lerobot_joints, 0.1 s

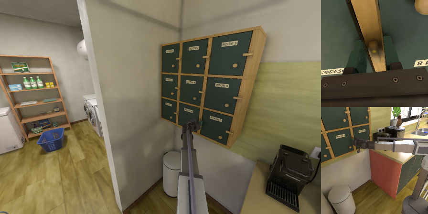R joints 49 143 143 -89 -36 90, 511 -704 1218, 8 -100 -1, 100 8 0, 32. Torso joints 749. Base. Camera 28 112 1672, 74 -59 -33, -63 -78 0
{"j1.pos": 49.4, "j2.pos": 143.2, "j3.pos": 143.2, "j4.pos": -89.3, "j5.pos": -36.2, "j6.pos": 89.6, "grip.pos": 34, "t1.pos": 749.1, "forward.pos": 0.0, "left.pos": 0.0, "turn_left.pos": 0.0}

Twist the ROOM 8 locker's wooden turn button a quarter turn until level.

{"j1.pos": 49.4, "j2.pos": 143.1, "j3.pos": 143.1, "j4.pos": -89.1, "j5.pos": -36.2, "j6.pos": 89.1, "grip.pos": 0, "t1.pos": 749.1, "forward.pos": -0.2, "left.pos": 0.0, "turn_left.pos": 0.0}
